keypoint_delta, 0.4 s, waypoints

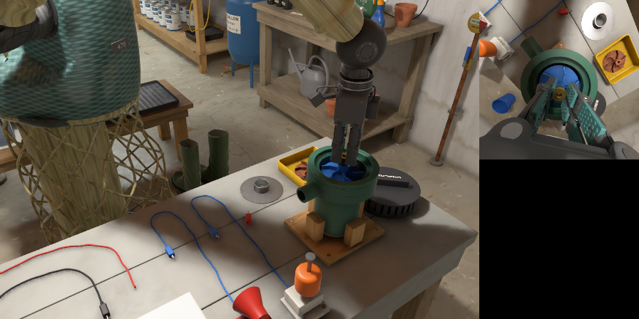R 210 463 679, 1 100 0, 36 -1 93, 21. Camera 688, -1 57 82, 100 3 0

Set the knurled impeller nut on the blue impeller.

R501500501491500530502501466
